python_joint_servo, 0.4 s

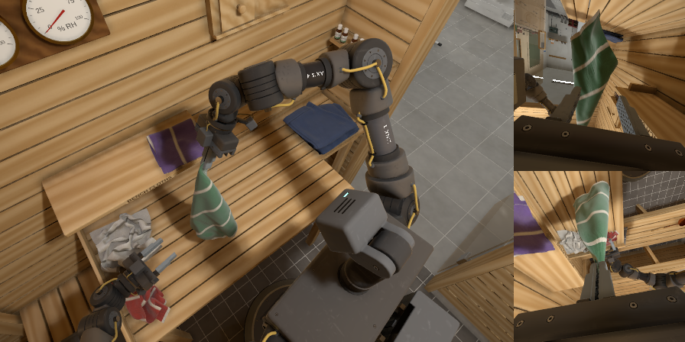R joints 141 12 -109 91 -46 46 111, 488 23 556, 7 42 -91, -99 16 0, 2. L joints 61 61 -89 93 -3 55 60, 508 228 251, 3 -100 -4, 100 3 0, 60. Torso joints 805. Base. Camera 110 244 1189, 36 -40 -85, -72 -70 2
right.servo_j([2.463, 0.203, -1.896, 1.592, -0.810, 0.807, 1.938])
right.gripper.move(0.002)
left.servo_j([1.071, 1.059, -1.546, 1.622, -0.059, 0.967, 1.040])
left.gripper.move(0.060)
torso.move(0.805)
base.move(0.000, 0.000, 0.000)

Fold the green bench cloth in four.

pass
